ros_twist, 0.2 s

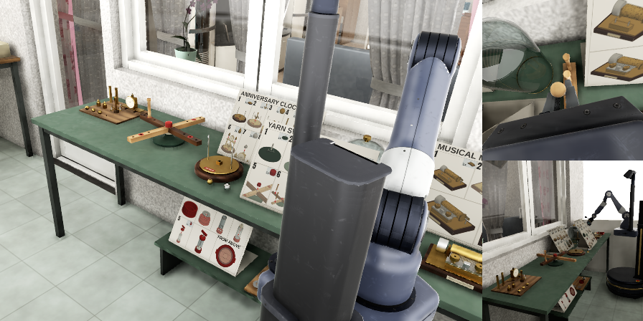R 558 259 905, 56 29 -78, 46 -89 0, 13. Base. Camera -635 -333 1529, 58 68 -44, 78 -62 6

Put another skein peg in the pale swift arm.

twist: {linear: {x: -0.025, y: 0.003, z: 0.270}, angular: {x: 0.14, y: -0.29, z: 0.04}}
gripper: {position: 0.000}
cmd_vel: {linear: {x: 0.000, y: 0.000}, angular: {z: 0.00}}
